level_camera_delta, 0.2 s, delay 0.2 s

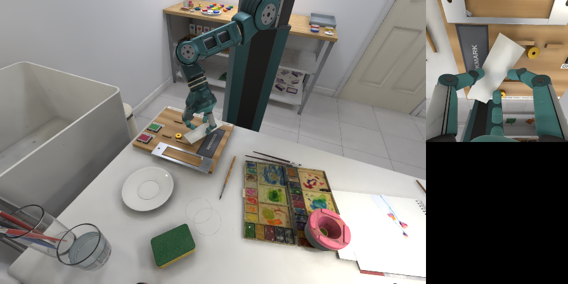R -17 467 532, 2 100 7, -65 -4 76, 48, tips 0 -35 152, 27 15 152, -27 16 152. Base. Camera 539, 4 72 69, 100 -5 0

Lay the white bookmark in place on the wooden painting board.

R523520478492450500485t500506499i496498499m504497499
